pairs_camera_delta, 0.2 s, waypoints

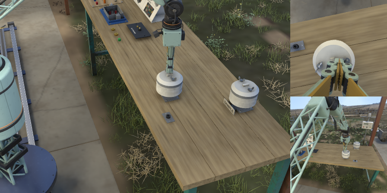R 121 -139 1816, 0 77 64, -1 -64 77, 0. Base. Camera 1201, 1 -77 -63

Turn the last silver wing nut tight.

position x=-40 y=-17 z=+20 rotation rx=-0.2 ry=-6.8 rz=-5.0 grip=+1 | base forward=+0 left=+0 turn_left=+0.0
